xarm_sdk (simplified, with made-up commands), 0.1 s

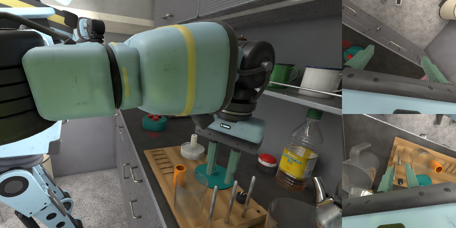R 237 -662 188, 0 1 -100, -22 98 1, 27. L 309 179 288, 0 0 -100, 0 100 0, 110. Base. Camera -44 -810 402, 64 70 -32, 75 -66 8
right.set_servo_cartesian([237.4, -661.8, 187.7, 179.7, 0.3, -167.3])
right.set_gripper_position(208)
left.set_servo_cartesian([309.2, 179.2, 288.0, -179.8, 0.0, -179.9])
left.set_gripper_position(850)
base.move(0.0, 0.0, 0.0)

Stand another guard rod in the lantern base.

right.set_servo_cartesian([237.1, -662.8, 183.7, 179.9, 0.2, -167.4])
left.set_servo_cartesian([309.5, 179.4, 287.8, -179.8, -0.1, -179.9])
base.move(0.1, 0.0, 0.0)
